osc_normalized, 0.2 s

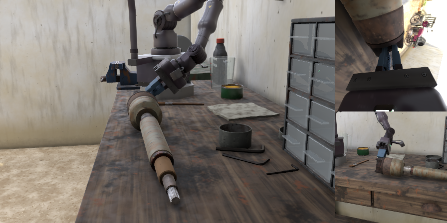R 140 -400 975, -68 -40 -61, -47 -40 79, 9. Camera 626 -1290 1169, -42 87 -25, 90 43 -2

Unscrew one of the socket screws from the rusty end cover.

[0.007, 0.004, 0.002, -0.084, 0.112, 0.030, 1.00]
